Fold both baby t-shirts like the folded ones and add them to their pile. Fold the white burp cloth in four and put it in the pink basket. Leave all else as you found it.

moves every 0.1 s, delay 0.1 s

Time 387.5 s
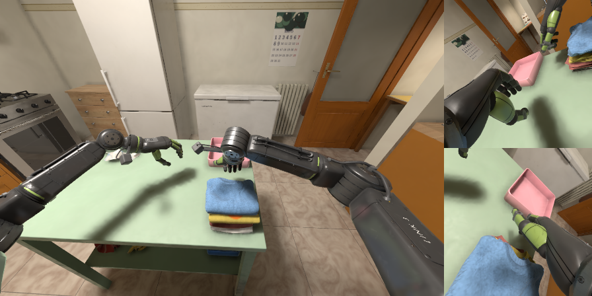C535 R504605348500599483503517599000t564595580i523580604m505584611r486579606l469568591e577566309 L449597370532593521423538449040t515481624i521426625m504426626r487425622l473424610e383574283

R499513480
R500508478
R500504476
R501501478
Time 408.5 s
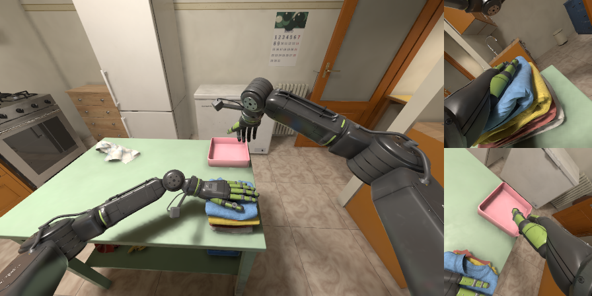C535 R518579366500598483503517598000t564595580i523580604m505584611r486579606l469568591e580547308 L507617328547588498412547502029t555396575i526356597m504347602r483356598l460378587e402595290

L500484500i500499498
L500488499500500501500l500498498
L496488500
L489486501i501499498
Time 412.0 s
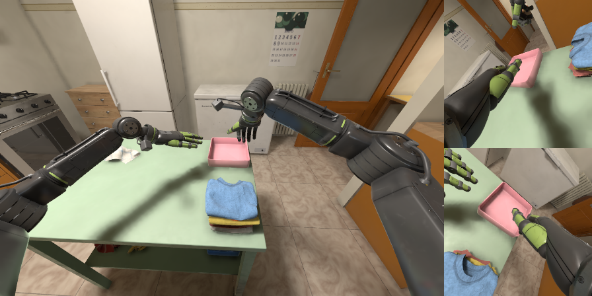C535 R518579366500598483503517598000t564595580i523580604m505584611r486579606l469568591e580547308 L458594372519597514422524443031t567405580i525367608m504350606r483356599l460376585e390570292

Lt459590541i497522512m500537515r504525517l509514514
Lt445573523i498512506m500526507r503523512l509515513
Lt456544506r502516506
Lt479521497l503506504
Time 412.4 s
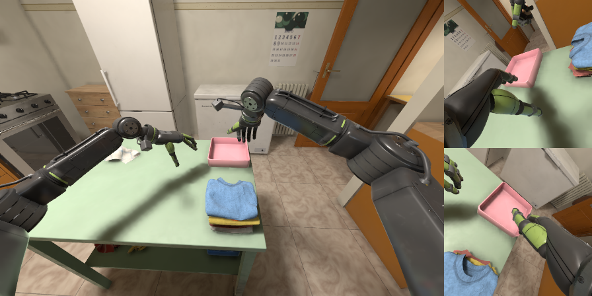C535 R518579366500598483503517598000t564595580i523580604m505584611r486579606l469568591e580547308 L458594372519597514422524443091t532499626i521394624m504391625r487386620l470391599e390570292

Lt488509497
Rt502499501i500501502 Ll501501501
Rt511483512i500505511m500503504r500501501l500500501
Rt508452531i499514519m500507508r501506507l500504506 Lt499500500
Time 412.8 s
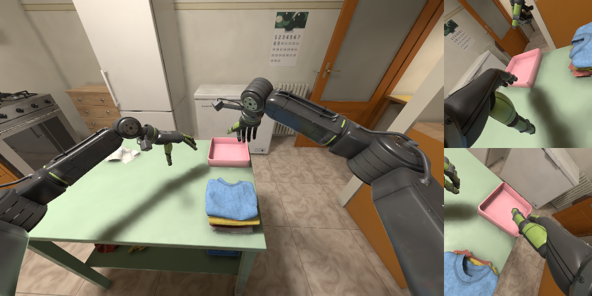C535 R518579366500598483503517598000t565594580i523581606m505584611r486579606l469568591e580547308 L458593372519597514422524443096t516512623i521394624m504393625r488393621l471395602e390570292

Rt484423542i499526515m500513511r501516513l502516513
Rt446415533i498518508m499518510r501524513l503529512
Rt445435515r500521508l503530504
Rt465464501m499508503l502517499
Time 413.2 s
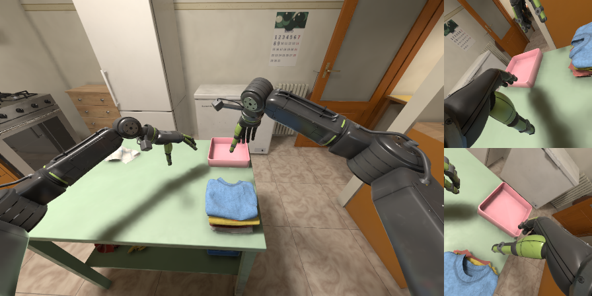C535 R518579366500598483503517598077t542512626i521606624m504601624r487600620l471592605e580547308 L458593372519597514422524443096t515512623i521394624m504393625r488393621l472395602e390570292

Rt489484496l501504499
Rt493494498l501502499
B500501500
Rt496500500i500501500 B500505500
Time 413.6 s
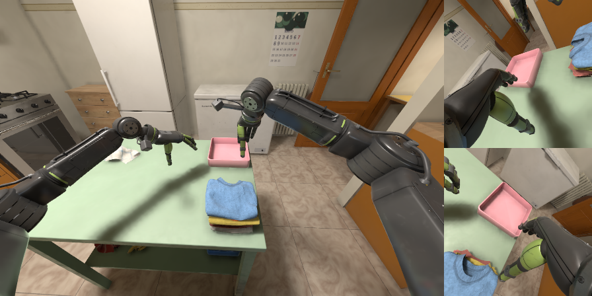C535 R518579366500598483503517598096t518488623i521605624m504606625r487607622l472603603e580547308 L458593372519597514422524443096t515512623i521394624m504393625r488393621l472395602e390570292

B501512500
B501520500
B502528500
B502535500
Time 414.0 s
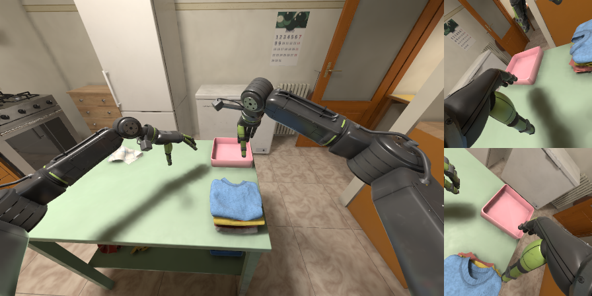C535 R517579366500598483503517598096t515488623i521605625m504606625r487607622l472605602e580547308 L458593372519597514422523443096t515512623i521394624m504393625r488393621l472395602e391570292

B503541500
B503546500
B503551500
B503555500
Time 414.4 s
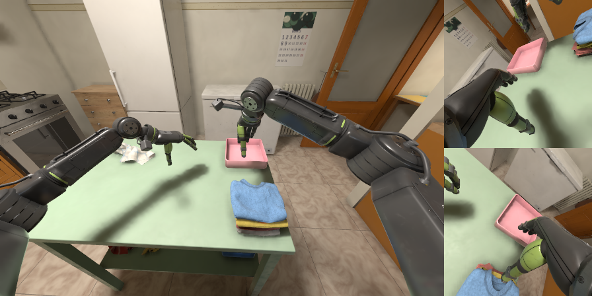C535 R518579366500598483502517598096t515488623i521605625m504606625r487607622l472605602e582547308 L458593372519597514422523442096t515512623i521394624m504393625r488393621l472395602e393570292

B504559500
B504562500
B504564499
B504565499
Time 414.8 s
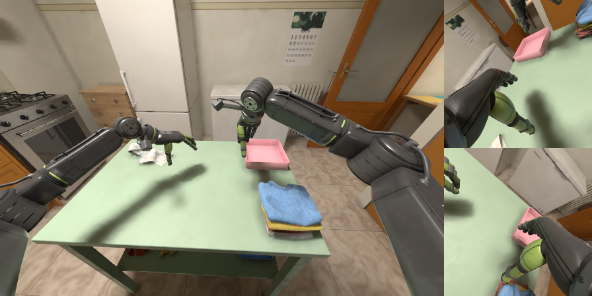C535 R518579366500598483503517598096t515488623i521605625m504606625r487607622l472605602e583547308 L458594372519597514422524442096t515512623i521394624m504393625r488393621l472395602e394570292

B504567500
B504565500
B504564500
B504562500
